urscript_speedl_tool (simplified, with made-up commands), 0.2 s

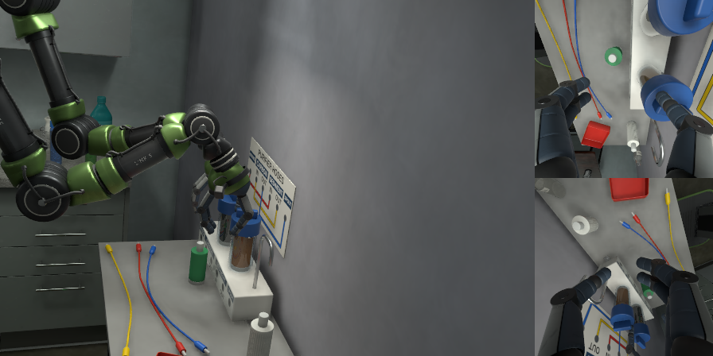R -20 580 1158, 0 100 0, -99 0 12, 35, tips 0 -27 145, 12 25 146, -12 25 146. L -45 635 1386, 0 100 -1, 98 0 21, 91, tips 0 55 146, 12 -54 147, -12 -54 147. Base. Camera 881, 5 36 93, 99 -13 0

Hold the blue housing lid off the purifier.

right: speedl(in_tool([0.002, -0.002, 0.001, 0.00, 0.00, 0.00]), a=5)
right: rq_move(184)
right: set_thumb([0.000, 0.000, 0.000])
right: set_index([0.000, 0.000, 0.000])
right: set_middle([0.000, 0.000, 0.000])
left: speedl(in_tool([-0.145, 0.059, 0.000, 0.00, 0.00, 0.00]), a=5)
left: rq_move(70)
left: set_thumb([0.000, 0.000, 0.000])
left: set_index([0.000, 0.000, 0.000])
left: set_middle([0.000, 0.000, 0.000])
set_base([0.000, 0.000, 0.00])
